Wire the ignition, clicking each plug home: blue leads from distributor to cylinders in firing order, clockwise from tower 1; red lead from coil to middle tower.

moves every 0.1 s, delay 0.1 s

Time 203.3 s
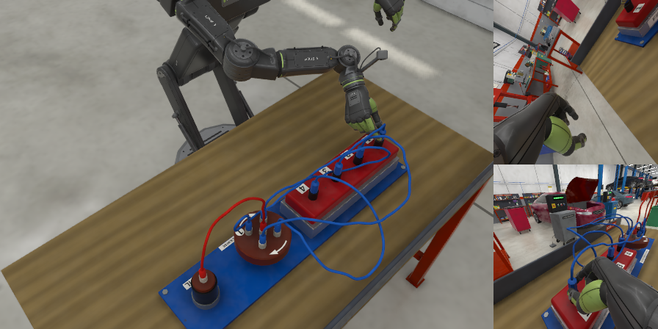C550 R591715464561573470462493408000t520542621i516569626m507545563r490543556l478542551e496678494 L614696568525594522434500575017t515475624i515431625m507457574r490460566l479461560e601652650

hold
hold
R501519501
hold
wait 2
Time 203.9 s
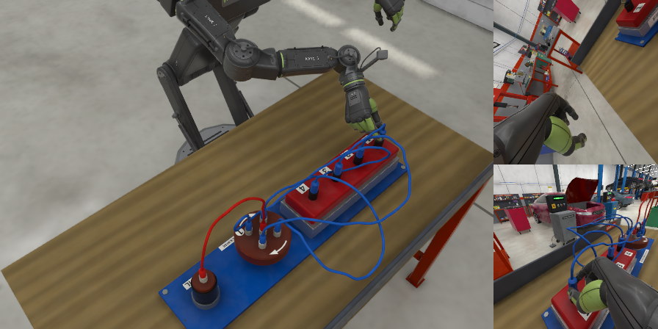C550 R591715464561573470462493408000t520543621i516569626m507545563r490543556l478542551e496678494 L614696568525594522434500575017t515475624i515431625m507457574r490460566l479461560e601652650

R503519503
R504519505
hold
R502519505
R501519505
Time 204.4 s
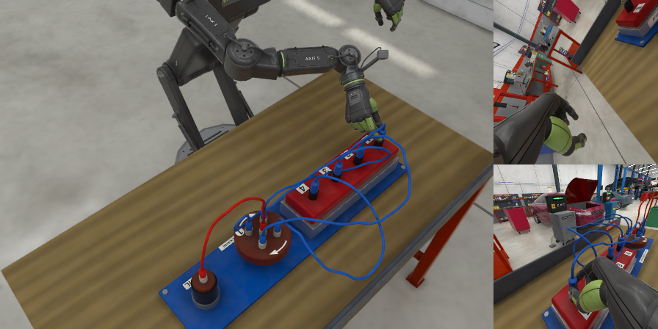C550 R591715464560573469462493408000t520544621i516571626m507545563r490543556l478542551e496678495 L614696568525594522434500575017t515475624i515431625m507457574r490460566l479461560e601652650

R501519504
hold
R501519503
R502519503
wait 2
R503519505
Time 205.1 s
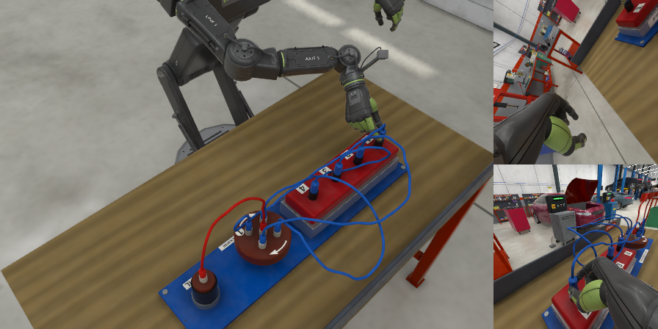C550 R591715464560573469462492408000t520545620i516572626m507545563r490543556l478542551e496678495 L614696568525594522434500575017t515475624i515431625m507457574r490460566l479461560e601652650

R504519506
R504520507t502529481
R503519507
R502519507
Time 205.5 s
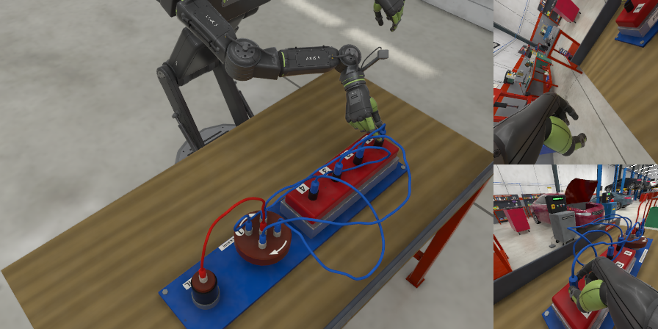C550 R591715465560573469462492408000t520546620i516573626m507545563r490543556l478542551e497678495 L614696568525594522434500575017t515475624i515431625m507457574r490460566l479461560e601652650

R501519506
R502519505
hold
hold
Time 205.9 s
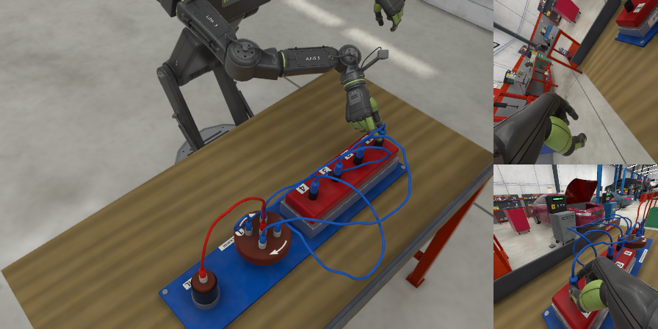C550 R591715465560573469462492408000t520547620i516574626m507545563r490543556l478542551e497678495 L614696568525594522434500575017t515475624i515431625m507457574r490460566l479461560e601652650

hold
R500510503503499501500
R498502501501499500500
R499501501501500500500
hold
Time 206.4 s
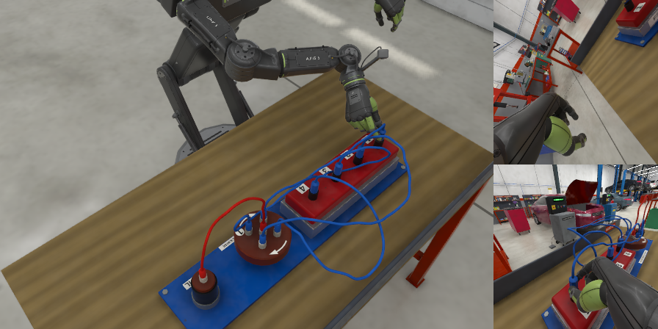C550 R591714464560573468462491408000t518546620i515573626m507545563r490543556l478542551e496678495 L615696568525594522434500575017t515475624i515431625m507457574r490460566l479461560e601652651

hold
R498503502
Rt503523487i508456483
Rt501508496i502484497
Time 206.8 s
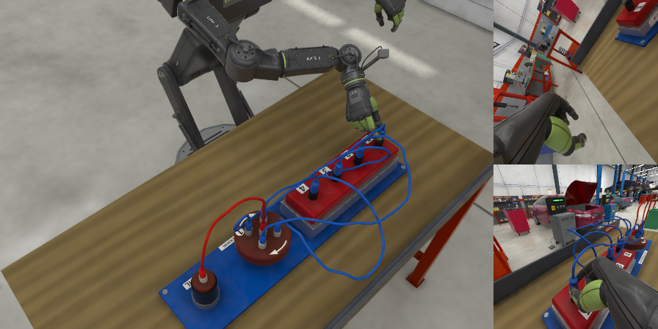C550 R591714464560573468462491408000t518545620i514572626m507545563r490543556l478542551e496678495 L615696568525594522434500575017t515475624i515431625m507457574r490460566l479461560e601652651

Rt500499500i500502500
Rt500499499i500505500
Rt500498500i500505500
Rt499498500
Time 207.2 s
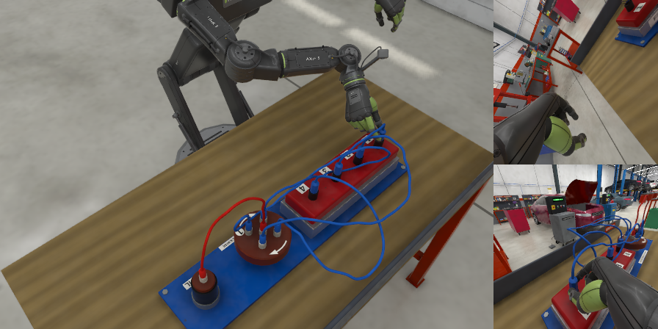C550 R591715465560574469462492408002t518543621i514576626m507545563r490543556l478542551e496679495 L615696568525594522434500575017t515475624i515431625m507457574r490460566l479461560e601652651

Ri500502500
R498497498501500498500i500501500
R497496495502500497500
R497496494503500497500t499489502i500496500m500499505r500499502l500499503
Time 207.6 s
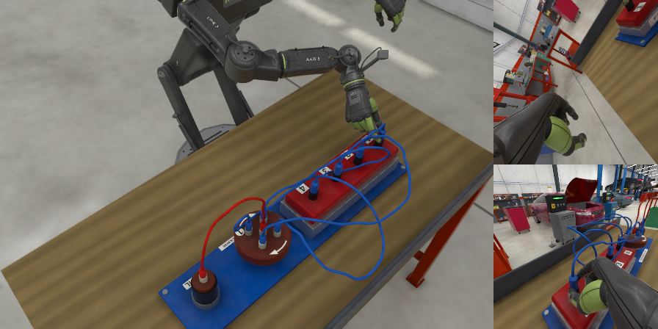C550 R591715464561573470462494408005t518541621i515578626m507545563r490543556l478542551e495679494 L615696568525594522434500575017t515475624i515431625m507457574r490460566l479461560e601652651

R498497495503500497500t498487503i500493500m500499506r500497503l500499504
R498497495502500497500t499487502i500493500r500497503l500499504
R498497496502500497500t499493501m500500504r500498503l501499504
Rr500500506l501498503e498496497
